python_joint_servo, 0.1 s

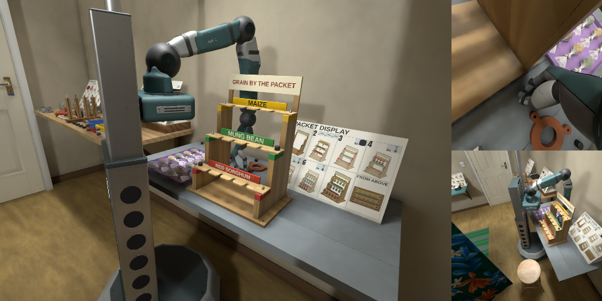R joints 0 61 116 12 -125, 404 -34 28, 23 -49 -84, -55 65 -53, 0, tips 15 43 124, 24 52 125, 6 50 124. Torso joints 718. Base. Camera -159 -796 446, 49 81 -33, 86 -50 4
arm.servo_j([-0.007, 1.065, 2.023, 0.202, -2.186])
arm.gripper.move(0.000)
arm.move_thumb(0.015, 0.043, 0.124)
arm.move_index(0.024, 0.052, 0.125)
arm.move_middle(0.006, 0.050, 0.124)
torso.move(0.718)
base.move(0.000, 0.000, 0.000)

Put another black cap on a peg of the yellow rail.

arm.servo_j([-0.054, 1.064, 2.035, 0.200, -2.152])
arm.move_thumb(0.015, 0.046, 0.123)
arm.move_index(0.023, 0.050, 0.125)
arm.move_middle(0.006, 0.052, 0.125)
